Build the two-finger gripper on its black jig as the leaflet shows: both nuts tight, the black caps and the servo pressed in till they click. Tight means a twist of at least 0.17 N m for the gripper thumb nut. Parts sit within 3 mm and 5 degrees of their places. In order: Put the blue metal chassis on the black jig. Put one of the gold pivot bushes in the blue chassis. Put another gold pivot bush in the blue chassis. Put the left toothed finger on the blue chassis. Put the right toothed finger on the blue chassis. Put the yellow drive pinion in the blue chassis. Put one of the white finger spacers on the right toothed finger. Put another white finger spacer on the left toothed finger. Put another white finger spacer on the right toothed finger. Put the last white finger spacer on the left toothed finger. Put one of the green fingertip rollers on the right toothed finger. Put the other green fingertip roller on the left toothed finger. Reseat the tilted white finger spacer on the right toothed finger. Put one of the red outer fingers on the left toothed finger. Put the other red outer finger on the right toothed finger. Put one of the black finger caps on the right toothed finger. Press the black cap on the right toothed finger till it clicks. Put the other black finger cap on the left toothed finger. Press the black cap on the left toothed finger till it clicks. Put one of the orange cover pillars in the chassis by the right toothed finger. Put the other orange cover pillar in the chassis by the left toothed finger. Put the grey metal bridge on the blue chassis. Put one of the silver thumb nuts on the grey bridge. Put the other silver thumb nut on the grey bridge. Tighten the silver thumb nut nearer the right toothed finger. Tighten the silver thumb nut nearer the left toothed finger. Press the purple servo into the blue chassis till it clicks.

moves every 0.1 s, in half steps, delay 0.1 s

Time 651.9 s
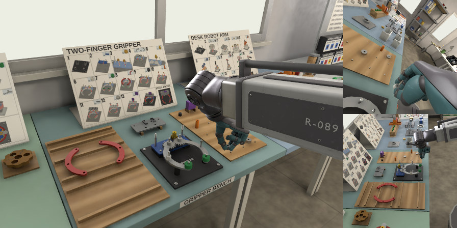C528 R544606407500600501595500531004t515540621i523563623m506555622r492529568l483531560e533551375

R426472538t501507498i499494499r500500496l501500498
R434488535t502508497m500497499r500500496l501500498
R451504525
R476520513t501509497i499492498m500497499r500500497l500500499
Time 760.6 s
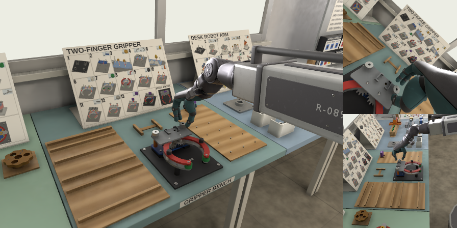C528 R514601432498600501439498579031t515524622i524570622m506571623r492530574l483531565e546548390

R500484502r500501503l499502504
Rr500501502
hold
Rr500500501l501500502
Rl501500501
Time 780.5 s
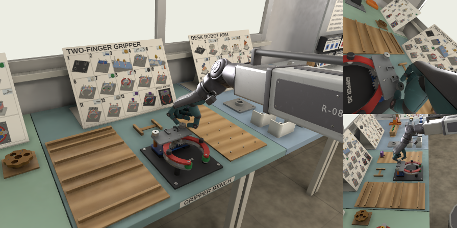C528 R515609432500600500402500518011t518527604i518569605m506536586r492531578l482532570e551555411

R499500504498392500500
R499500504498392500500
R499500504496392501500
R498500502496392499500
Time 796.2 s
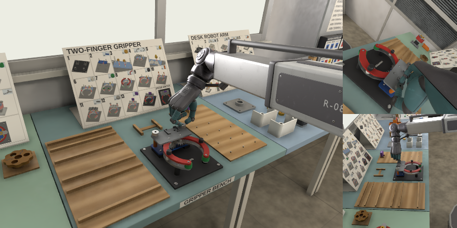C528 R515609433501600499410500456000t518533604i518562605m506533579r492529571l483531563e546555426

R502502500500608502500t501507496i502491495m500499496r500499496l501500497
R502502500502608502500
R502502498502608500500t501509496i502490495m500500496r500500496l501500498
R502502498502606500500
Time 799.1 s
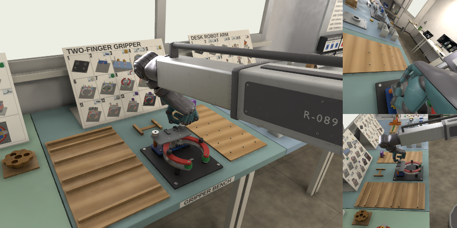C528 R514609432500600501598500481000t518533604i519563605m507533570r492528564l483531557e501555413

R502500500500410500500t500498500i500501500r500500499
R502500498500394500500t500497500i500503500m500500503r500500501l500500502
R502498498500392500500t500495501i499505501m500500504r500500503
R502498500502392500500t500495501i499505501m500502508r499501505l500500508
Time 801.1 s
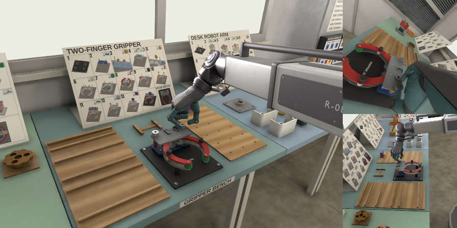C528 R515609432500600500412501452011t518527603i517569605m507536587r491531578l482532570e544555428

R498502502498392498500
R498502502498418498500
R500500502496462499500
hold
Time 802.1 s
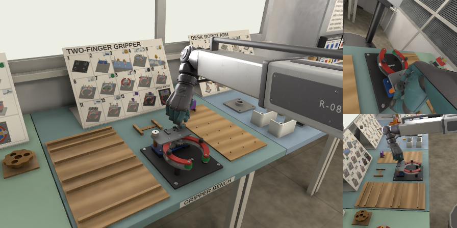C528 R515609433500600500463500407011t518527603i517569605m507536587r491531578l482532570e531556438

R500500500t500504500i501495499
Rt500503500i501495499
hold
Rt500502500
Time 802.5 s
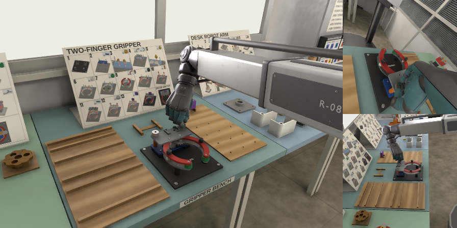C528 R515609433500600500463500407003t517532604i519563605m507536587r491531578l482532570e531556438

Rt500499500i500499500
Rt501503498i501495497m500499498r500500498l501500499
Rt501509495i502489494m500498496r500499496l502499496
Rt501512494i502486492m500498496r500499496
R502500502500524500500m500498496r500499496l502499496
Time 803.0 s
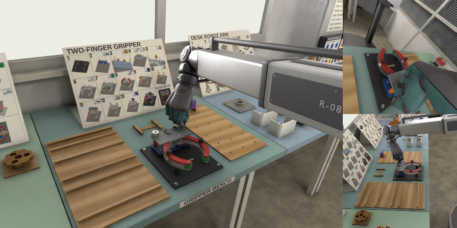C528 R515609433500600500463500407001t518532604i518562605m507534584r492531575l483531567e531556438

R502502502500568500500m500498496r500499496l501499496
R502502500500598500500m500498496r500499496l501499496
R504502499500608500500t501511495i503487493m500499496r500499496l501499496
R502502500500608502500t501510495m500499496r500499496l501500497
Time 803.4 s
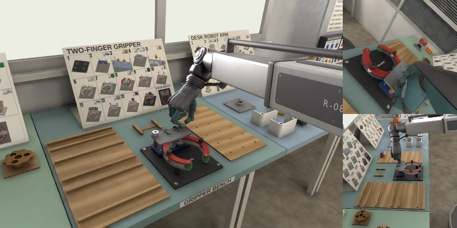C528 R515609433501600499414500449000t517532604i519562605m507532579r492529571l484530562e545555428

R502502500500608502500i502488493m500499496r500499496l501500498
R502502498500608500500t502509495i500489494m500499496r500499496l500501498
R502502498502608500500t502508495i500490494m500500496r500499496
R502504498502606500500t502508496r500500496l500501499
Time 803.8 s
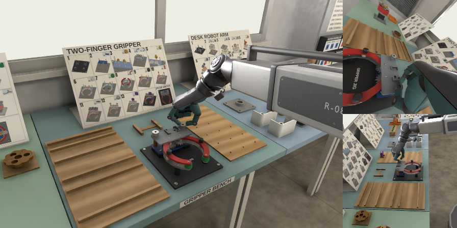C528 R515609432500600498404501529000t517532604i519562605m507531574r492528567l483530558e551555406

R502504498502604500500t501507496i501490495m500501498l500501499
R500502498502600500500m500501498r500500497
R500502498502594500500t501508496i502489495m500501498r500500497
R497502496502590500500i502489494
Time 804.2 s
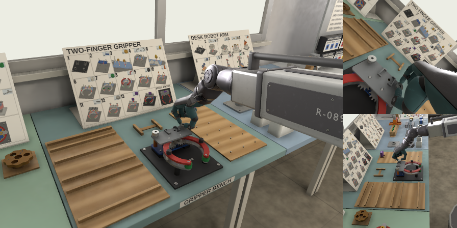C528 R515609432499600499451501587000t518533604i518562605m507532571r492528565l483531557e544554389

R497504496502592500500
R498502498500596500500
R498502500500600498500
R498502500500606498500
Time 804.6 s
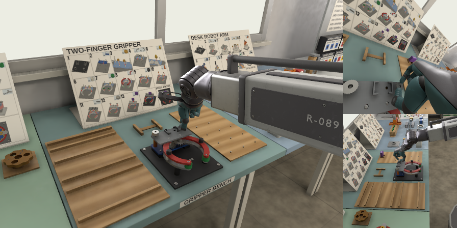C528 R515609432498600500522501598000t518533604i518562605m507533570r492528564l483531557e528554385

R496502501502610498500
R496502501499608496500
R498502500498608498500
R498502500498608498500
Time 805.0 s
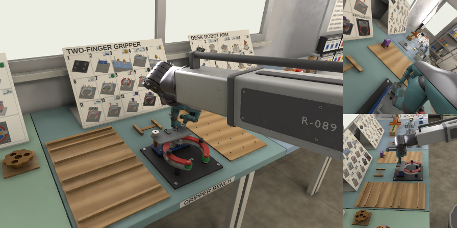C528 R515609432499600501587500550000t517533604i518562605m507533570r492528564l483531557e509555396

R498502502498608498500
R496502503498604498500
R498500502498572498500
hold
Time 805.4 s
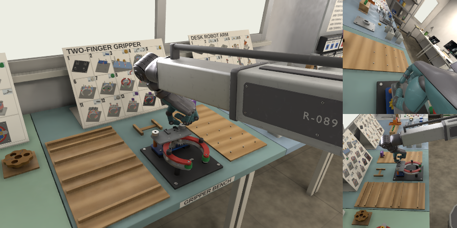C528 R514609432500600501598500482000t515533604i518562605m507533570r492528564l483531557e501556414

R500500502500506500500
Ri502490495
Rt504507496
Rt503506497i501492496
Rt501503499i500497499r500500499
R500498502498498500500t500499500i500501500r500500499
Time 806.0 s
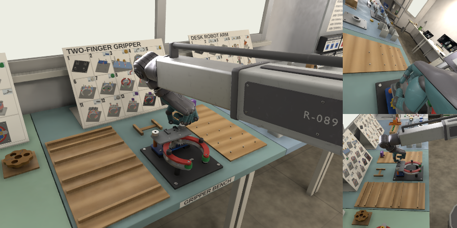C528 R514609432500600501598500479000t515533605i518562605m507533570r492528564l483531557e501556414

R500498502498464500500r499500500
R500500500500420500500t500498500i500501500r499500500
R502500498500398500500t500498500i500502500m500500501r500500501l500500501
R502500498500390500500t500497500i500503500
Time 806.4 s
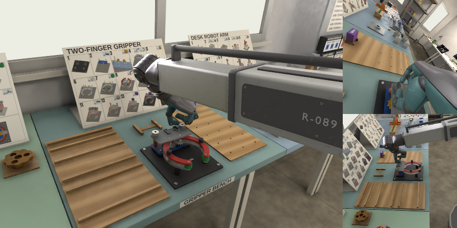C528 R514609432500600500596500529002t516531604i518564605m507533570r492528565l483531557e505555402

R502500500502390500500t500495500i499505500m500500505r500500503l500500504
R504498499502390502500t501496500m500502510r500501506l500500505
R504498499502390502500m500502511r500501506l500500508
R504500499502390502500t501499500m499502509r500500505l500500504
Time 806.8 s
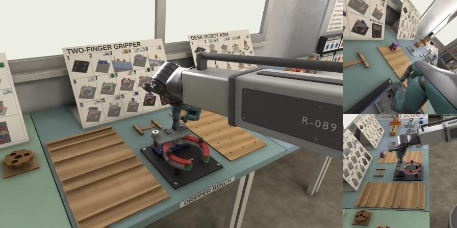C528 R515609432500600500542500591009t516527604i517569605m507534580r492529571l482531563e521554386

R504500499502396502500r499501503l500500505
R504498501500402502500t501500500m500501503r499501503l500500505
R504498503500406502500m500501503
R504498503501408504500m500501502r500501502l500501502
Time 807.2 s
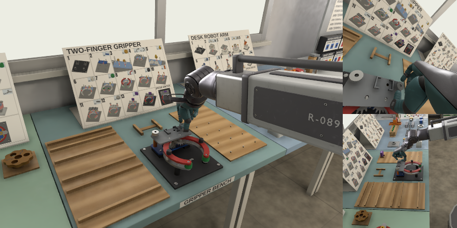C528 R515609432501600499468501595011t517526604i517569605m506535585r491530576l482531568e539554386

R503500504501408504500r500501502l500501502
R503502506501404504500m500501501
R501502506501406504500l500501502
R501502506501440504500
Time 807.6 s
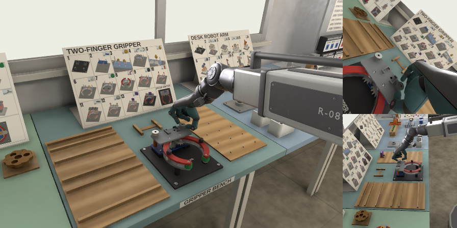C528 R515609432500600500414500550011t517527604i517569605m506536587r491531578l482532570e550555399

R501504504
hold
R500502502498500500500
hold
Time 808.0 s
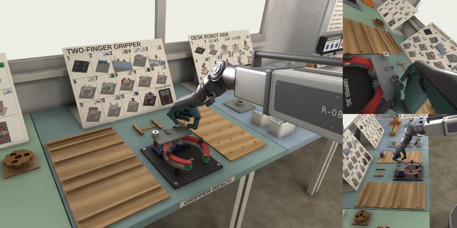C528 R515610432499600499409499542011t517527604i517569605m506536587r491531578l482532570e551556402

hold
R500500500t500502500i500499500
Rt500505500i501495500
hold
Ri500495500
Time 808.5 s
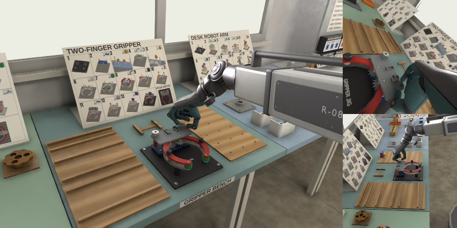C528 R515610432499600499409500542006t517530604i518566605m506536587r491531578l482532570e551556402

Ri499501500
Rt500501500
Rt500502499
Rt500503500
Rt501503498i501495498m500500499
Rt502511494i503486493m500499496r500499497l501500498
Rt503519488i505479487m500498496r500499496l502499496
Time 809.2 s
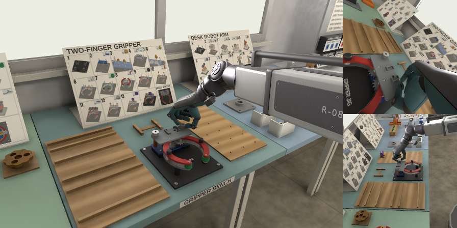C528 R515610432499600499409500542003t518533604i518565605m506536586r491531578l482532570e551556402

Rt503522486i505479486m500498496r500499496
Rt503524484i504481488m500498496r500499496l502499496
Rm500498496r500499496l501499496
Rm500499496r500499496l501499496
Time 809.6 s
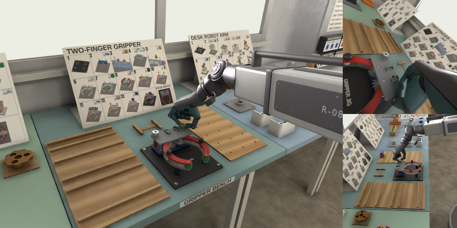C528 R515610432499600499409499542000t518533605i518563604m507534581r492530574l483531565e551555402

Ri504480487m500499496r500499496l501499496
Rm500499496r500499496l501500497
R498502502500504500500t503523483m500499496r500499496
R500502500500528500500m500499496r500499496l500501498
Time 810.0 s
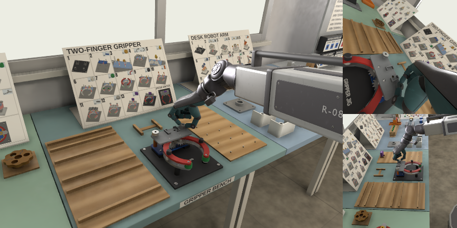C528 R515610432499600499410499543000t518534605i519563604m507532576r492528569l484530560e551555402

R500502500500554500500
R500502500500566500500t504523482m500500497r500500497l500501498
R500502500502570498500
R498502500502570498500
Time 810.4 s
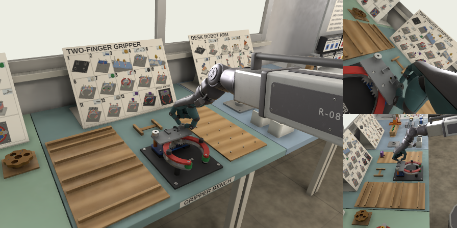C528 R515610432499600499433500575000t515534605i519563604m507532572r492528566l483531557e546555391

R498502500500564500500m500501498r500501498
R500502502500540500500
hold
hold
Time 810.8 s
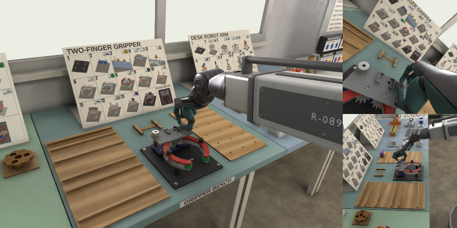C528 R515610432499600500465499594000t512534605i520563604m507533570r492529565l483531556e540555386

R503502504500502500500t510524482i503481488r500500498
hold
hold
R500500502500500500500
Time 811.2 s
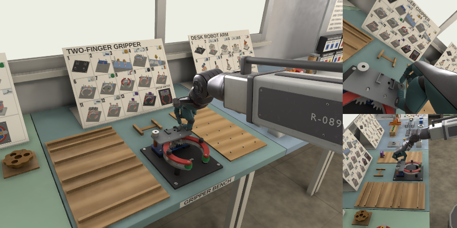C528 R515610432499600501465499594000t512534605i519563604m507533570r492529564l483531556e540555386

Rt511524481
hold
hold
R500500502500500500500
hold
